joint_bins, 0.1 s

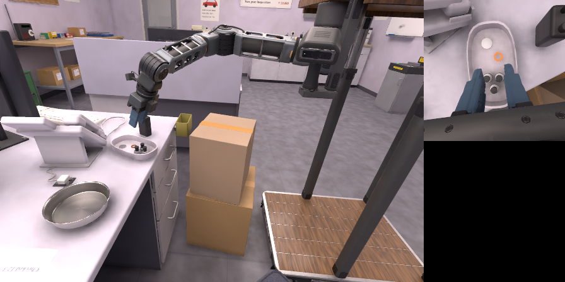R joints 15 96 -103 79 72 -76 -92, 995 192 126, 41 -14 -90, -33 -94 -1, 30. Torso joints 181. Camera 677 890 452, 5 -87 -48, -100 -8 4

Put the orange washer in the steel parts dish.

127 128 123 124 129 132 128 81 126
